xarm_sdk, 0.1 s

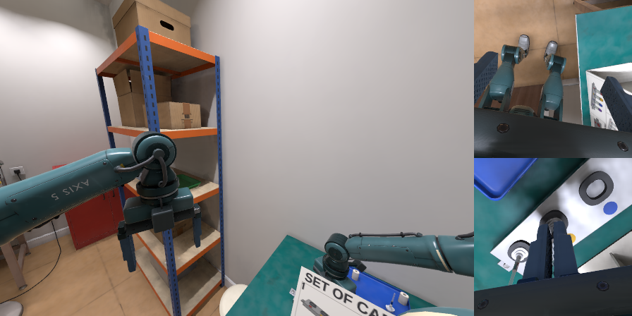R 316 -492 55, 1 0 -100, -99 14 -1, 4. L 415 -43 372, 0 0 -100, 0 -100 0, 110. Base. Camera 112 -44 632, 86 -45 -24, -47 -88 0
right.set_servo_cartesian([316.4, -492.2, 55.2, -179.7, -0.1, -98.3])
right.set_gripper_position(33)
left.set_servo_cartesian([414.5, -43.2, 371.8, 180.0, 0.0, 0.1])
left.set_gripper_position(850)
base.move(0.0, 0.0, 0.0)

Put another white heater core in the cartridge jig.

right.set_servo_cartesian([316.4, -492.3, 54.8, -179.8, -0.4, -98.2])
right.set_gripper_position(2)
left.set_servo_cartesian([414.6, -43.3, 371.7, 180.0, 0.0, 0.0])
base.move(0.2, 0.1, 0.0)
